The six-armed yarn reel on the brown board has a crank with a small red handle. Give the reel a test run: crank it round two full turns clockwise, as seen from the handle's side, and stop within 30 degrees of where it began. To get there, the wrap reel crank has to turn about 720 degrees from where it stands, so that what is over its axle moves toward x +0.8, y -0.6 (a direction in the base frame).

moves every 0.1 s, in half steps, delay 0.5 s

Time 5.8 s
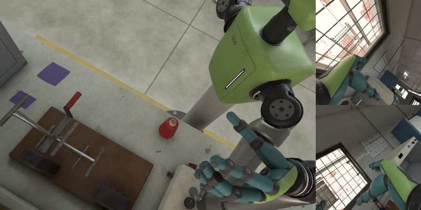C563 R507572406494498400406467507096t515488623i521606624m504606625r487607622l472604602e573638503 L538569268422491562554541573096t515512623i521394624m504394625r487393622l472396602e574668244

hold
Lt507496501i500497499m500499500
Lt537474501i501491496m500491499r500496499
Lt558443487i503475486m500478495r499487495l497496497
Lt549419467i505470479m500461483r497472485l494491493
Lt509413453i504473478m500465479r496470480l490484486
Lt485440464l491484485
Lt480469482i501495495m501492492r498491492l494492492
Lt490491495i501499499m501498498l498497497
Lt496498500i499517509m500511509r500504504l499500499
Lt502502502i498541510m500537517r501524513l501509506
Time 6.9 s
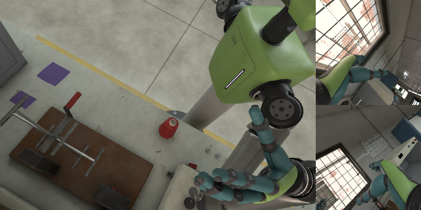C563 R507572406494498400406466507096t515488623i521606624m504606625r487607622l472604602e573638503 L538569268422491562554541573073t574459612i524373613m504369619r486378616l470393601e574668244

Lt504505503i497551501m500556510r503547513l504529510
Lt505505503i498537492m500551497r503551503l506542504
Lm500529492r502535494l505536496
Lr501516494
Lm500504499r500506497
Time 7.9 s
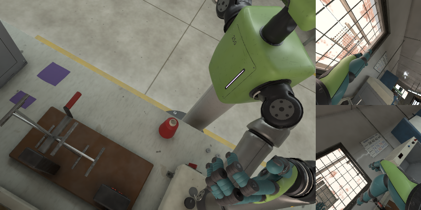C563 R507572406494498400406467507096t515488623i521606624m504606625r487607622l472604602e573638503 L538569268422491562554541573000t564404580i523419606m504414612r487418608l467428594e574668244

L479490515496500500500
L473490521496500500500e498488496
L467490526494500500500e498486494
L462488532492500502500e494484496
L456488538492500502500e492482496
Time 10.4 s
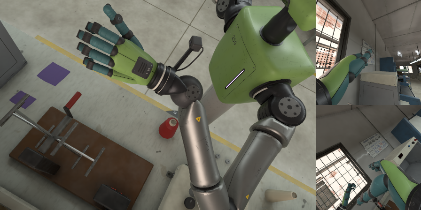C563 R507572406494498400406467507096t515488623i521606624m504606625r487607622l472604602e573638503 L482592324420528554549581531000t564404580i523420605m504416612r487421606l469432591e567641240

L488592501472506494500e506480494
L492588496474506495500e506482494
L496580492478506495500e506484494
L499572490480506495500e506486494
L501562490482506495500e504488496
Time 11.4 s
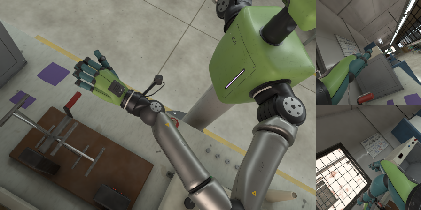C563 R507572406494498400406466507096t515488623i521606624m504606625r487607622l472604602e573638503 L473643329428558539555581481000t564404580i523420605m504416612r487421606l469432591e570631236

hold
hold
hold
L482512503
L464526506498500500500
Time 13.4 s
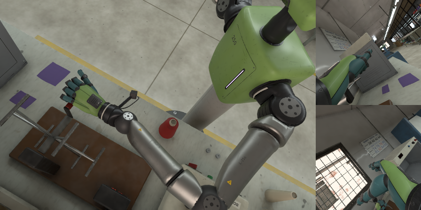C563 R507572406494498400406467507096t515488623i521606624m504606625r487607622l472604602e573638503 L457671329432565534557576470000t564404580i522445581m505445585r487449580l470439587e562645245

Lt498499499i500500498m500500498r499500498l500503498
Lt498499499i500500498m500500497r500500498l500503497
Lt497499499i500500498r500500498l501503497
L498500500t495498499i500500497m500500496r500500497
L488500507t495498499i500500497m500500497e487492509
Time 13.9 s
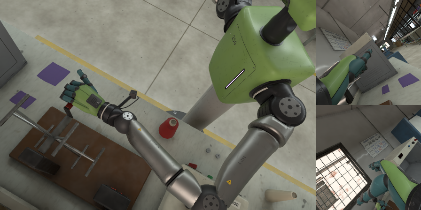C563 R507572406494498400406466507096t515488623i521606624m504606625r487607622l472604602e573638503 L457671330432565534557576470000t564404580i522449572m505450576r488453571l470441585e561645245

L473502515t495498499i500500497m500500497r500500497l500501499
L459512522498500498500i500500497m500500497r500500497l500501499
L451530523498500494500i500500497m500500497r500500497l500501499
L455556524496500492500i500500497m500500497r500500497l500501499
L463578520497500490500t499500500i501500497m500500497r500500497l500501499
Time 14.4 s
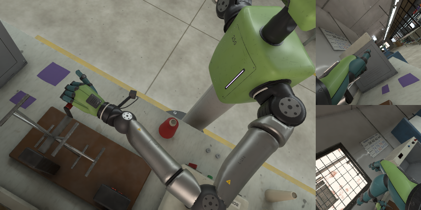C563 R507572406494498400406467507096t515488623i521606624m504606625r487607622l472604602e573638503 L456671330432565535557576470000t559402578i522449568m505450570r488454568l471445582e561645245

L481586511497500490500m500500497l500501499
L502586500496500492500i500500497m500500497r500500497l500501499e499540516
L523582489496500492500m500499497l500501499e512534499
L539576480497500490500i500499497m500499497r500500497l500501499
L556560471498498492500i500499497m500499497l500501499
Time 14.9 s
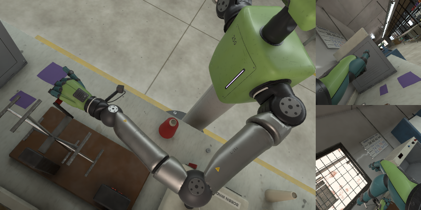C563 R507572406493498400406467507096t515488623i521606624m504606625r487607622l472604602e573638503 L445678336435569532561573468000t555400578i522450563m505450566r488454564l471447580e553645255

L566542464498498496500m500499497l500501499
L572518460i500499497m500499497r500499498l500501499
L572496460502498502500m500499497l500501499
L566472464504498504500i501499497m500499497r500499498l500501499e555488445
L558454467504500506500m500499497l500501499e551478449
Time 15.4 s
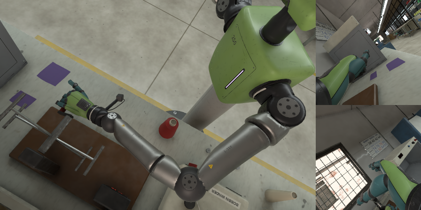C563 R507572406494498400406467507096t515488623i521606624m504606625r487607622l472604602e573638503 L449700334443576530567565464000t554400578i523451561m505451563r488455561l471448579e552653258

L543436474505500510500i500499497m500499497r500499498l500501499e544476458
L527422483507500510500i500499497m500499497l500501498
L504414494507500512500m499499497r500499498
L484412503505500512500m499499497r499499498l500501498
L463422514505500510500m500499497r499499498
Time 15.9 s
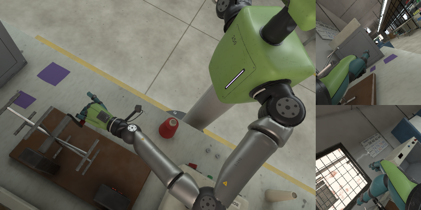C563 R507572406494498400406467507096t515488623i521606624m504606625r487607622l472604602e573638503 L467700325442576529567565465000t554400578i523452559m506453559r488455559l471449577e565653244

L449434523504500508500m500499497e461474522
L436454529502500506500r500499498l500501498e450478533
L428472534502500504500r500499498e445490545
L428498536502500500500
L430518534500500496500r500499498l500501498
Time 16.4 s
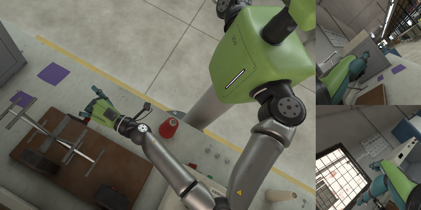C563 R508572406494498400406466507096t515488623i521606624m504606625r487607622l472604602e573638503 L470679323435568533560573469000t554400578i523453557m505455555r488457556l471451575e572647238

L440542529496500494500
L453560523496500492500i500499499m500499500r500499500l500501498
L473576513497500490500l500501498
L492586504495500490500i500498498m500497500r500499498e493534524
L515588491495500490500e506534506
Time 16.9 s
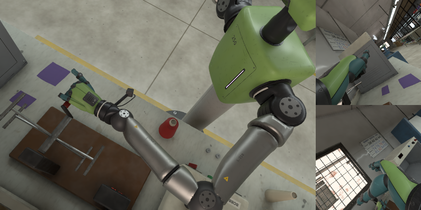C563 R507572406494498400406466507096t515488623i521606624m504606625r487607622l472604602e573638503 L452672332432565534558576470000t554400578i523453557m505456552r487458553l471452573e559644248

L535582482496498492500l500501498e521538489
L554568471498498494500r500499498e534534470
L564548465500498498500r500499498e544526456
L570526462500498500500l500500498e553516447
L574506458e557506441
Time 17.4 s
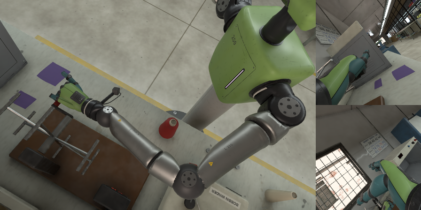C563 R507572407493498400406467507096t515488623i521606624m504606625r487607622l472604602e573638503 L443689337439573531565568465000t554400578i523453556m506456552r487458552l471453570e550649259

L572482460504500504500r500499498l500500498
L564460463504500506500
L550444471506498508500l500500498
L535432476507498510500r500499498
L519422485507500512500e529476474
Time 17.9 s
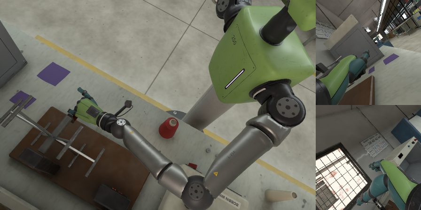C563 R507572406494498400406467507096t515488623i521606624m504606625r487607622l472604602e573638503 L459704329444578529569563464000t554400578i523454556m506456552r488459550l471454568e558654252

L504416494509500513500l500500499
L484416505509498515500
L465422512507498514500l500500498
L453440519505498510500
L447456521504498508500e462492528
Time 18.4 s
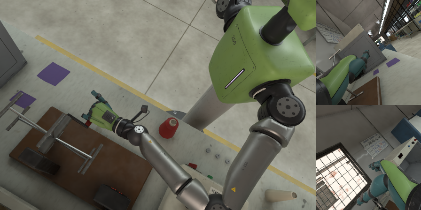C563 R507572407494498400406467507096t515488623i521606624m504606625r487607622l472604602e573638503 L471690323439573531565568465000t554400578i523454556m506456552r488459550l471454565e570650240

L453474517r500498498l500500498e467496526
L463488514e475500523
L480494505e487500511
L492496500l500500499e496500504
Lr500498499
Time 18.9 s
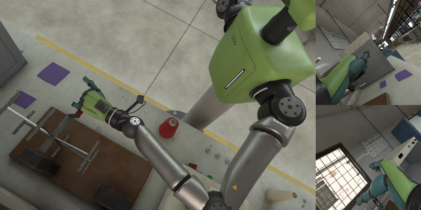C563 R507572406494498400406466507096t515488623i521606624m504606625r487607622l472604602e573638503 L462673327433566534559575470000t554400578i523454556m506457551r488459548l471456564e566645241

Ll500500499
Li500499498m499498498r500499499
L498496498t503501501i500502509m499502511r500503512l500500505
Lt506502501i499493532m499494537r501496537l499489520
L500498500t509504502i500472546m499467556r500471554l498480525
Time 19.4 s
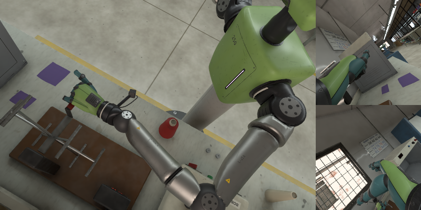C563 R507572406494498400406466507096t515488623i521606624m504606625r487607622l472604602e573638503 L456671330432565534558576470000t554400578i523454556m506457551r488459546l471456563e560645246

L504500502i500464537m499458546r499462544l497476521
L506500504t505502501i501473516r498466522
L504500506i501488504r499483506
L509500517500504500500i500496501m500494501
L517498527500506500500
L528492540500510500500r500499500
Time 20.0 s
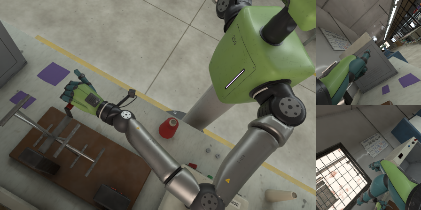C563 R507572406494498400406467507096t515488623i521606624m504606625r487607622l472604602e573638503 L456671330432565534558576470000t560402579i522448588m505452588r489457583l471448582e560645246

L537486552500514500500e492486504
L549474563500518500500e492476504
L557462565500522500500e492470502
L561450561500524500500e494460500
L557444553500524500500e496452498
